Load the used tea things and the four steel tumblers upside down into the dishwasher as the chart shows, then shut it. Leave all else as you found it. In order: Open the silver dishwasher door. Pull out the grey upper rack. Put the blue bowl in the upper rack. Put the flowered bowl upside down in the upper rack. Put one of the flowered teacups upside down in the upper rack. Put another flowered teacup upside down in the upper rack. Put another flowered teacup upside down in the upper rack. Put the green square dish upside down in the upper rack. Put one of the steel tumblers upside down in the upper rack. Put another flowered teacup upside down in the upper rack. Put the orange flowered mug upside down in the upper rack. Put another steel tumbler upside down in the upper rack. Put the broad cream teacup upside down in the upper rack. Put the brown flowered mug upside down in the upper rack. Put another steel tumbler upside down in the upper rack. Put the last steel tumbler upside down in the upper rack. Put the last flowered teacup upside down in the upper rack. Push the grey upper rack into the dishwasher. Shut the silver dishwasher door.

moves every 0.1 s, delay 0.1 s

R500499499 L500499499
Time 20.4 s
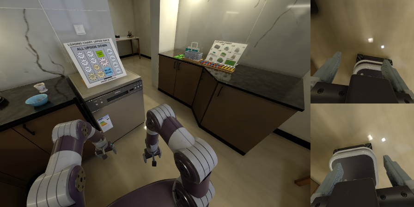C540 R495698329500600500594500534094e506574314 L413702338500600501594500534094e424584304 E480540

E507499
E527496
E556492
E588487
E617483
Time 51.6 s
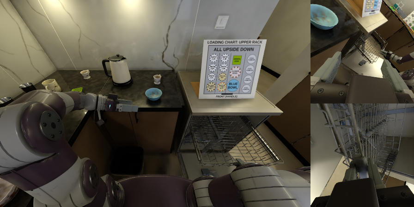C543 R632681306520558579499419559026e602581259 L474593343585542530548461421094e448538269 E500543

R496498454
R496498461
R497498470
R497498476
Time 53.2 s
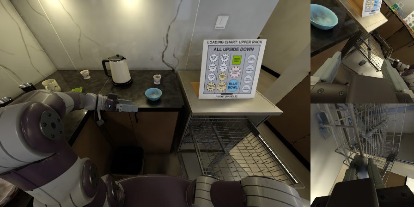C543 R631681275520558579499419559026e601582236 L474593343585542530548461421094e448538269 E500543

hold
R497498498
hold
R500499498
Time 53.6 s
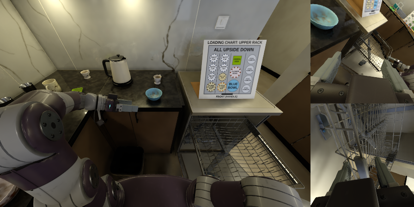C543 R631681275520557579500419559056e601582236 L475593343585542531547461421094e449538269 E500543

R497491489
R494482479
R493472473
R493468473
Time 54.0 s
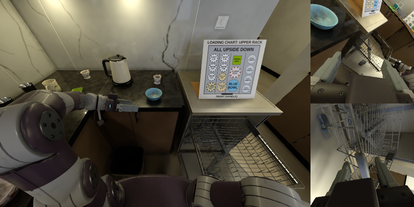C543 R630679272521557579501419559056e598579233 L475593343585542530548461421094e448538269 E500543

R495478484
R497491494
R499498500501499500500
hold
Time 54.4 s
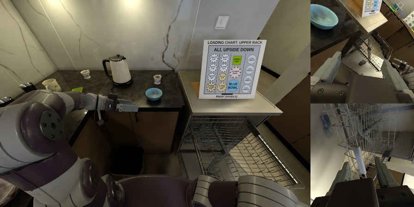C543 R628669263521558579501419559056e593572230 L475593343585542531547461421094e449538269 E500543

hold
R498485512501501506500
R496472525502502513500
R491472537503502521500
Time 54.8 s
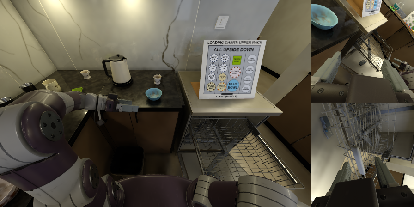C543 R628667265519557580503418557056e593571232 L475593343585542531548461421094e448538270 E500543

R487477545503503526500
R484479548502503528500
R481479549500503529497
R477479548498504529500
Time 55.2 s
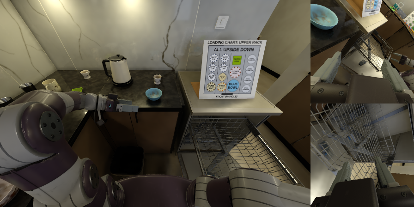C543 R624658280505558581529421555056e592562244 L475593343585542531548461421094e449538269 E500543

R474479546497504529500
R470478544495504529500
R468478541493504528500
R464478540492505528500
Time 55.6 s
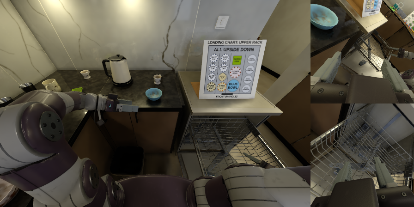C543 R613648302483560578564447555053e588555257 L475593343585542531548461421094e449538269 E500543

R462478538490505527497
R460478535489505526500
R457478532487505526500
R454477529485505525500
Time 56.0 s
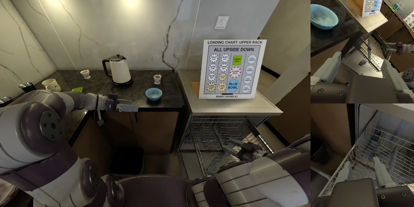C543 R600641316468561572581478555050e579548266 L475593343585542531548461421094e449538269 E500543

R452477526484505524500
R451477522483506522500
R449477519481506522500
R448477515480506521500
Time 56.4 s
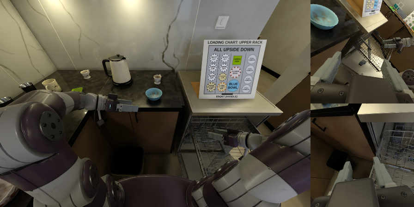C543 R578630329450563560586524546050e568543270 L475593343585542531548461421094e449538269 E500543

R447477512479506520500
R447477507479506518500
R445477503477506517500
R446477499476506515500
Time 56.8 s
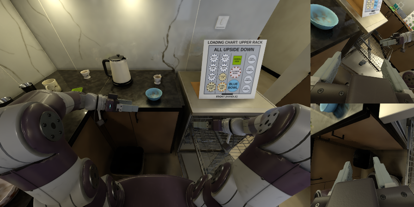C543 R556621334438564546578558525050e558540269 L475593343585542531548461421094e449538269 E500543

R447477495476506514500
R451478492477506512500
R458481491479505510500
R475488493487503506500
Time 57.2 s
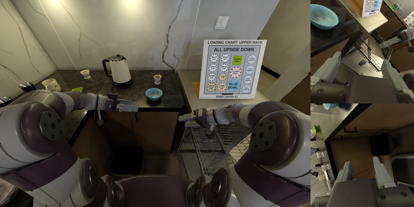C543 R534612333430565530566575494050e551538264 L475593343585542530548461421094e449538269 E500543

R491495497
hold
hold
hold
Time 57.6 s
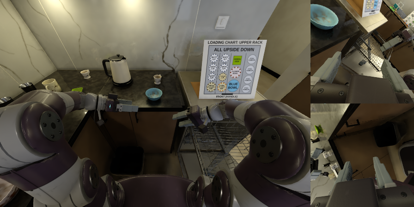C543 R528610331427564525562577484050e550537262 L475593343585542530547461421094e449538269 E500543

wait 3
R500498499 L500498499
R500492499e500493500 L500492499e500493500
R501484499e500484501 L500484500e500484500
R501478500e500479501 L500477500e500478500
